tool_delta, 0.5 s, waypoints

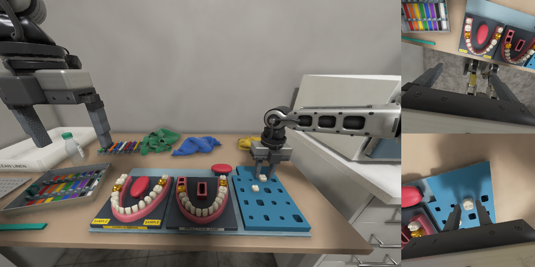R 223 334 365, 0 100 0, 100 0 -4, 35. L -241 121 223, 0 100 0, 100 0 -1, 110. Base. Camera 394, 0 43 90, 100 0 0

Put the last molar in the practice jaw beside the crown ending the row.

R500500514500500501501
